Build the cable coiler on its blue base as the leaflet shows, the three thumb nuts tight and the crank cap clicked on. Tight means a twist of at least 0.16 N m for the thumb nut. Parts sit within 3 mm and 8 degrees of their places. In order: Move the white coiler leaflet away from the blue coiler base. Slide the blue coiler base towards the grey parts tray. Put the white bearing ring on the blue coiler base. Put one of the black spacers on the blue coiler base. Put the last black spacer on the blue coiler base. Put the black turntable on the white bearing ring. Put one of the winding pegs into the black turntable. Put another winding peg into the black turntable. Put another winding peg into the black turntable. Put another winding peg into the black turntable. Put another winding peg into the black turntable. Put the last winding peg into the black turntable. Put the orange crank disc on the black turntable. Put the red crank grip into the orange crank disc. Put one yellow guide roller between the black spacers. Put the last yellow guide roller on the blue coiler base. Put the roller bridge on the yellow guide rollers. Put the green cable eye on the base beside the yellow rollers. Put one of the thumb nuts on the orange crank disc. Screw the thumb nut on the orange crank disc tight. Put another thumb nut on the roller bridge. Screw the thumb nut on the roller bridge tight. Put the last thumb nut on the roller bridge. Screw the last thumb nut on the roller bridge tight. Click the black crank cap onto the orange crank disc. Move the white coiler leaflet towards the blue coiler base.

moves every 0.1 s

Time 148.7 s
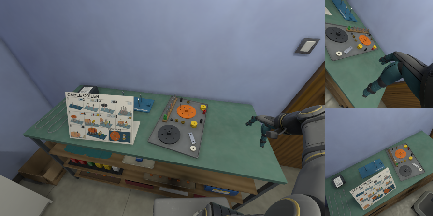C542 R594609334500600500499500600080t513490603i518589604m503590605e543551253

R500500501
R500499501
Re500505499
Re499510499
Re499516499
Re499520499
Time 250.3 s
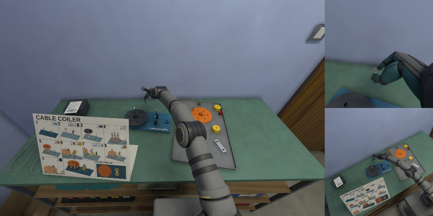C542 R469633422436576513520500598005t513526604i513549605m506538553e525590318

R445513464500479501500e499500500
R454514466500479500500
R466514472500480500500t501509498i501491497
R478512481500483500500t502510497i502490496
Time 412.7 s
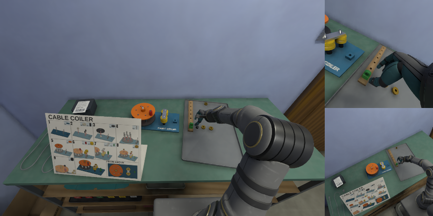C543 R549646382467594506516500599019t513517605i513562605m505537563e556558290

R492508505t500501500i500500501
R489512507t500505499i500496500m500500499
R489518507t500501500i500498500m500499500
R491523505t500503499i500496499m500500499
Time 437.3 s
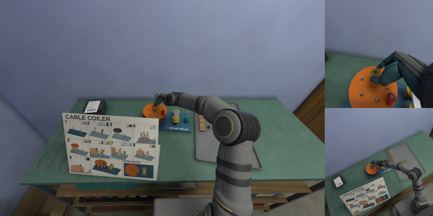C543 R492633406436576511517500598012t513521604i513554605m506537556e549569308

hold
hold
hold
hold
R501500500499500501500
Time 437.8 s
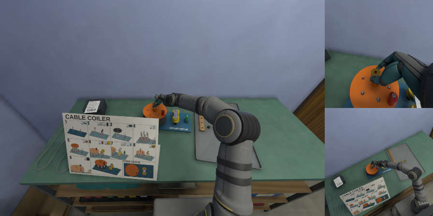C543 R491634406436576511516500599012t513521604i513554605m506537556e549570309

R501501501
R501502501499500501500
R500503501
R500503500
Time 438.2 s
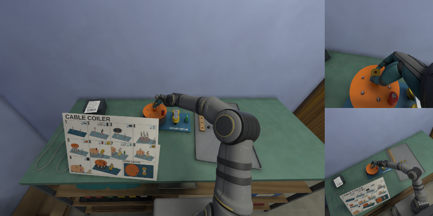C543 R491634406435575510516501599012t513521604i513554605m506537556e550571309

R500503500
R501504500
R501505500
R501505500
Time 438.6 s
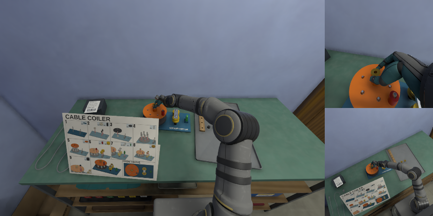C543 R491636406435575510516501599012t513521604i513554605m506537556e550571310

R500506500
R500506499
R500505499
R501503500
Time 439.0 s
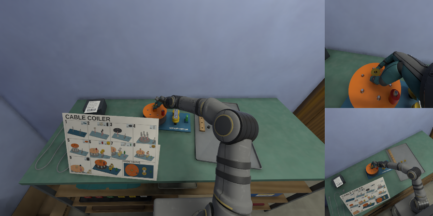C543 R491638406435575510516501599012t513521604i513555605m506537556e550572310

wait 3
Rt500503500i500497500
Rt499500500i500501500
Rt500499500
Rt500498500i500502500
Rt500498500i500502500
Rt500497500i500503500
Rt500492500i500509500m500500502
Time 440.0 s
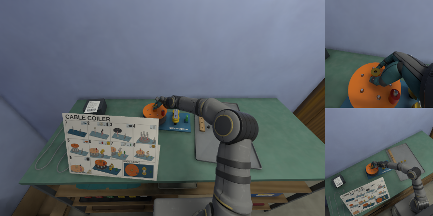C543 R491638406435575510516501599016t513519605i513558605m506537556e550572310

Rt500493500i500509500m500499504
Rm499500505
Rm499500504
hold
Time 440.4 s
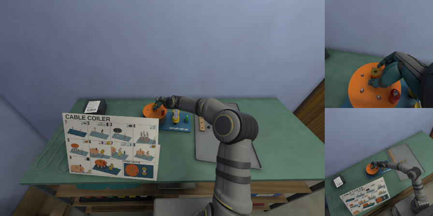C543 R491638406435575510516501599027t513512605i513566605m505537561e550572310

Rm500500502
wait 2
R500500500499500499500
R500499500498499497500
R499498500495497493500
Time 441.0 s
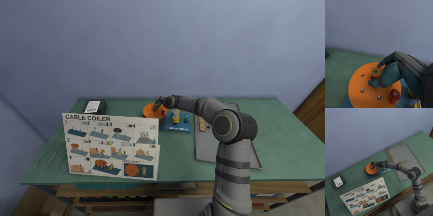C543 R491638406436576509516502599027t513512605i513567605m505537562e549572310

R499497500492495489500
R498496500490493484500
R499495500489492481500
R499495500488491479500
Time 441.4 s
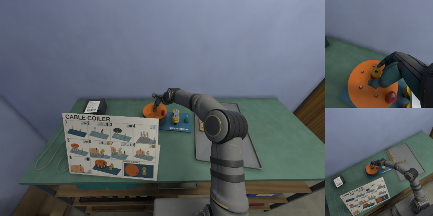C543 R491637406449586496509510599027t513512605i513567605m505537562e544572311

R498495500488491479500
R498495500489490479500
R498496500490490479500
R498496500491490481500
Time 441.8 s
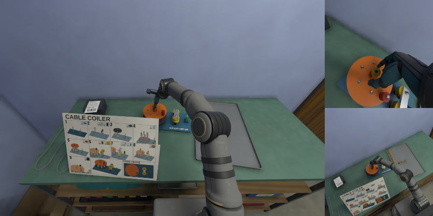C543 R491636405468593482503519598027t513512605i513567605m505537562e536577315

R498497499493492485500
R499498499495495490500
hold
hold
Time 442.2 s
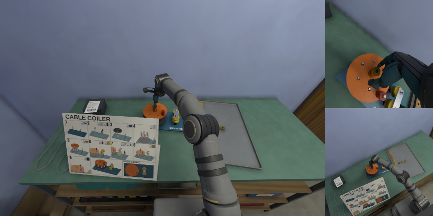C542 R492634406482595474499526597027t513512605i513567605m505537562e533581320

hold
hold
hold
R507498495
R512498490500499500500
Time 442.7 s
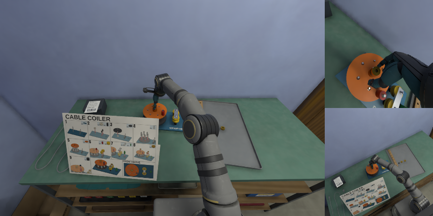C542 R493634405483595474499526597027t513512605i513567605m505537562e533581319

R514498487
R512499486
R508499486
R504499485i500497500
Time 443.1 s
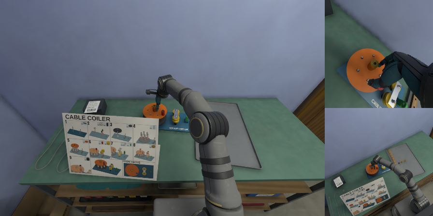C543 R495636401483595474498526597029t513512605i512570605m505537562e535577314

R500500485
R496500485i501497500
R491500489i501497500
R488500491
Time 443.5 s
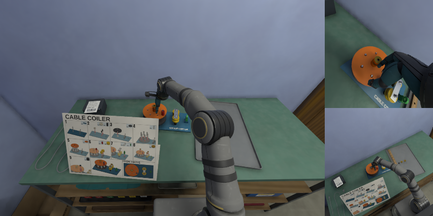C543 R494636396483595474499526597027t513512605i512566605m505537562e535573311

R485500496500500500500
R484500500
R485500506i501502500
R488500510i501504500
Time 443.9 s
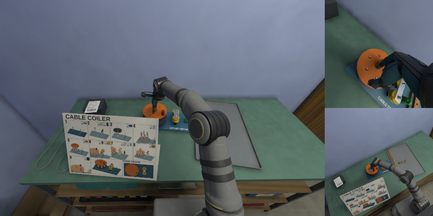C543 R490635396483595474499526597025t513512605i513561605m505537562e533573312

R492500513i501506501
R497501516i500507501
R502501516i500508501
R508501515i499509500
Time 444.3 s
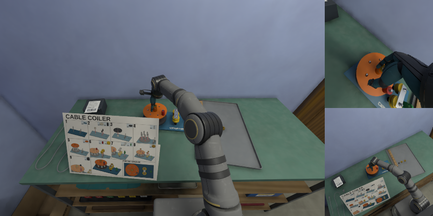C542 R489634401483595474498526597025t513512605i514563606m505537562e533576316

R513501513
R516501510i498508500
R519500506
R519500500
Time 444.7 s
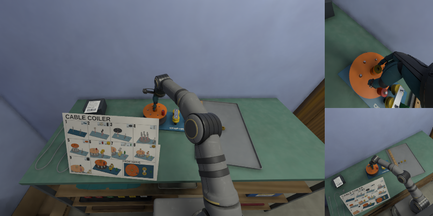C542 R493634404483595474498526597030t513512605i513573606m505537562e534578318

R516499495i498498499
R512500491i500496500
R508500488i500494500
R504500486
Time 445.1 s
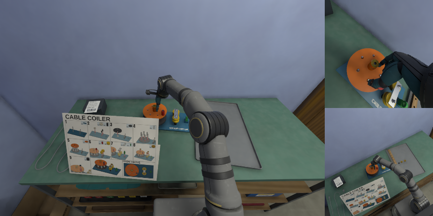C543 R495636401483595474499526597029t513512605i512570605m505537562e535576314

R500500485
R496500486i501496500
R492500489
R488500492
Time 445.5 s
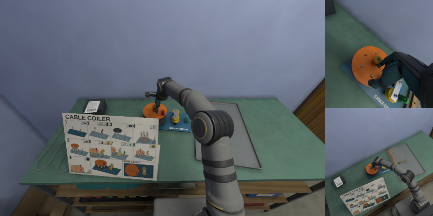C543 R494636396483595475499526597028t513512605i512567605m505537562e535572311

R485500496
R484500500
R485500506
R488500510i501503500
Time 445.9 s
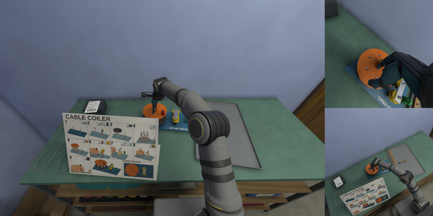C543 R490636396483595474499526597025t513512605i513562605m505537562e533573312

R492500514i501505500
R497501515i501507500
R502501516i500509501
R508501515i499510501
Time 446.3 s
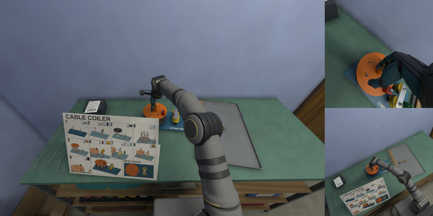C543 R487635399483595474498526597025t513512605i515562605m505537562e531578315

R512501513i499510500
R515501510i498508500
R518500505
R519499500
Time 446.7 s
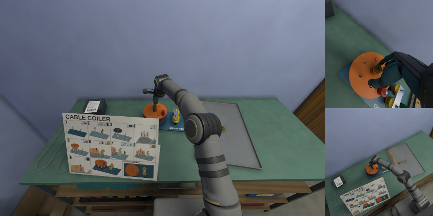C542 R493634404483595474498526597030t513512605i513573605m505537562e533578318

R516499495i498498500
R512500491i500496500
R508500488i500495500
R504500486i501496500
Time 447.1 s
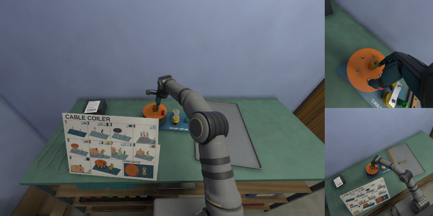C543 R495636400483595474499526597029t513512605i512571605m505537562e534576314

R500500485i501495500e507488491
R496500486i501495500
R492500489
R488500492
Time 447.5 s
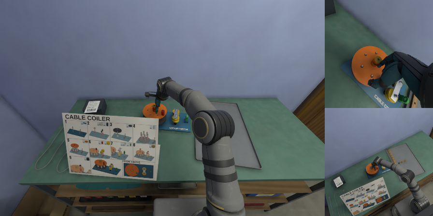C542 R495634397483595474499526597027t513512605i512567605m505537562e537571313

R485500496i501497500
R484500500
R485500506i501501500
R488500510i501503500
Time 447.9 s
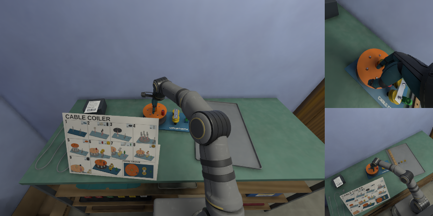C542 R491634397483595474499526597025t513512605i513561605m505537562e536572314

R492500513i500505500
R497501515i500507500
R502501516i500509501
R508501515i499510501
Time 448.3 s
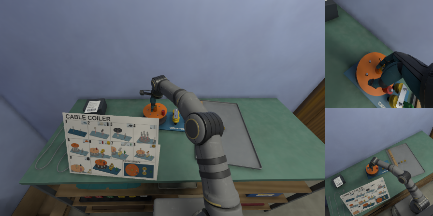C542 R489634401483595474498526597025t513512605i514562605m505537562e533576317

R513501513i498511501
R515501510i498509500
R514500507i498507499
R510500504i498502499
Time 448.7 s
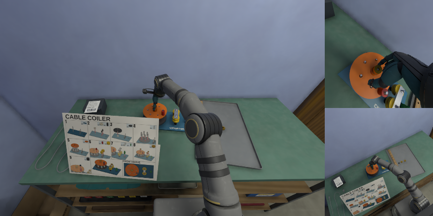C542 R492634404483595474498526597030t513512605i513573605m505537562e534579318

Ri498498500
Ri500495500
Ri500495500
Ri501496500
R502499499i501496500
R505500498
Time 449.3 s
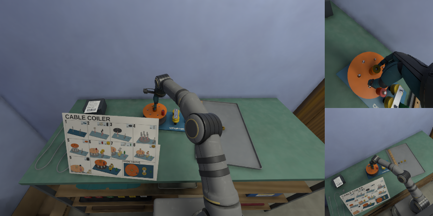C542 R493634404483595474498526597029t513512605i513569605m505537562e534579318

R509500496i500495500
R511500493
R511500490i500494500
R508500487i500493500
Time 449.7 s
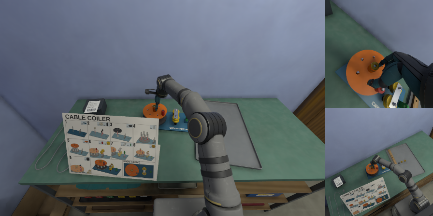C542 R496635403483595474498526597029t513512605i513569605m505537562e536576317

R505500485
R499500484
R495500485i501496500
R492499489i500499500
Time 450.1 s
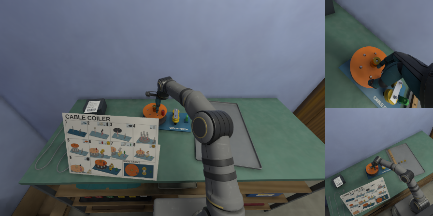C542 R496635399483595475498526597026t513512605i513564605m505537562e538572314

R489500492i500501500
R486500496
R485500501i501503500
R486500505i501504500
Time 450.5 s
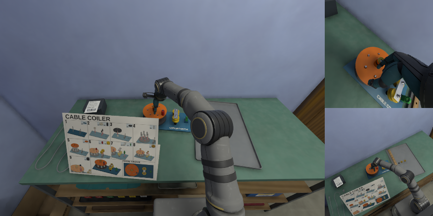C542 R492635397483595474499526597025t513512605i512562605m505537562e536571313

R488500510i501506501
R492501513i500507501
R496501516i500508501
R502501516i499509500
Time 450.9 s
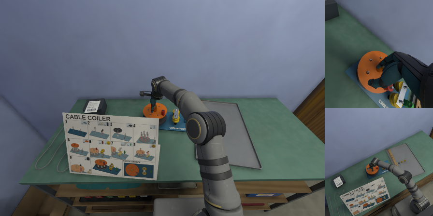C542 R489634399483595474498526597024t513512605i514561605m505537562e534575316

R508501515i499510500
R513500513i498510500
R516500510
R518500505
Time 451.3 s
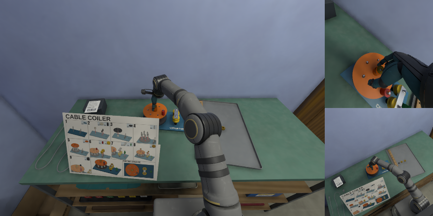C542 R490634403483595474498526597029t513512605i514570606m505537562e534578318

R517500500i498500499
R514499495i499497500
R512499491i500495500
R508500488i501494500
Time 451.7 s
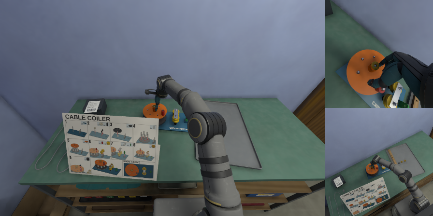C542 R495635403483595474498526597030t513512605i512571605m505537562e536576317

R505500486i501495500
R500500485i501495500
R496500486i501496500
R492500489i501496500
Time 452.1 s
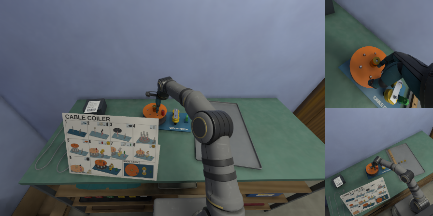C542 R496635399483595475498526597028t513512605i512567605m505537562e537572313

R488500492
R485500496
R484500500
R485500505i501502500
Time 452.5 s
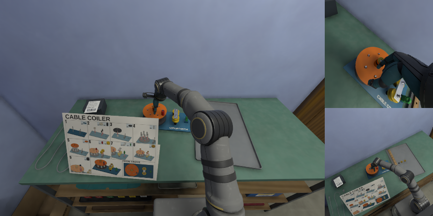C542 R493635397483595475499526597025t513512605i513562605m505537562e536571313

R488501510i501504500
R492501513i500506501
R497501515i500508501
R502501516i499509501
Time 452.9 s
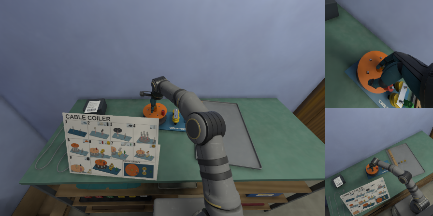C542 R489634400483595474498526597024t513512605i514561605m505537562e533575316

R507501515i499510500
R512501513i498510500
R515500510i498509500
R514500507
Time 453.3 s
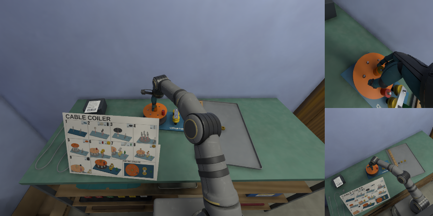C542 R491635403483595474498526597029t513512605i514571606m505537562e533578318

Ri497501499
Ri498498499
R502499500i500495500
Ri501495500
hold
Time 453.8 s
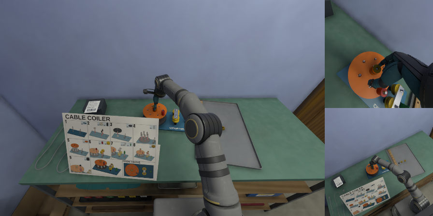C542 R493635404483595474498526597029t513512605i512571605m505537562e534579318

Ri501495500
R505499498i501495500
R510499497i501494500
R512499493
R512500490i500493500
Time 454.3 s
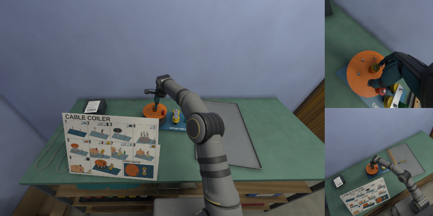C542 R495635404483595474498526597029t513512605i513570605m505537562e535577317

R508500487i500493500
R505500485i500492500
R500500484499500500500
R495500485
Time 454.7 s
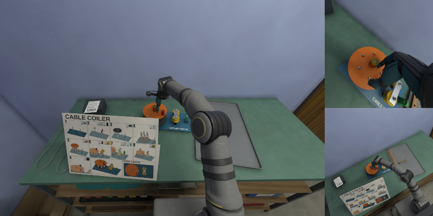C542 R496635400483595474498526597026t513512605i513563605m505537562e537573314

R491500488i501499500
R489500492i500503500
R486500496500500500500i500504500
R486500501i500505500
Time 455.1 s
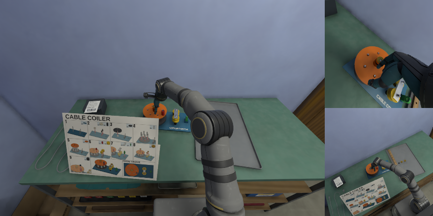C542 R494635397483595474499526597025t513512605i513562605m505537562e536571313

R486500506i500506500
R488500510i500507500
R493500514i500508501
R498501516i500509501
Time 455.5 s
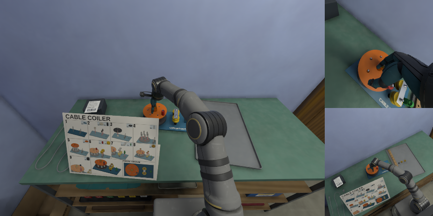C542 R489635399483595474499526597025t513512605i513562605m505537562e534574315

R503501516i500510501
R509501515i499510500
R513501513
R516500510i498505499
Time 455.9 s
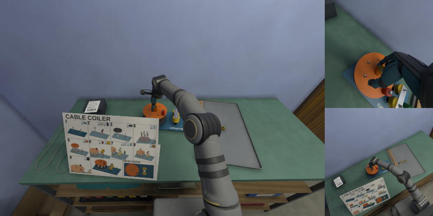C542 R490635403483595474498526596029t513512605i514571606m505537562e533578318

R518500505
R518499500i498499499
R515499495i500496500
R513499492i500494500
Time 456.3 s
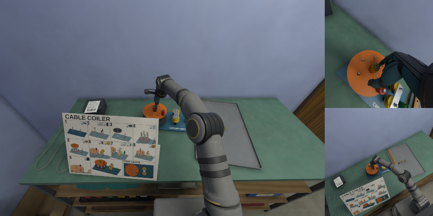C542 R495635403483595474499526597030t513512605i512572605m505537562e535577317

R511497491
R510492492i501496500
R510486494i501496500
R508482497i500499500
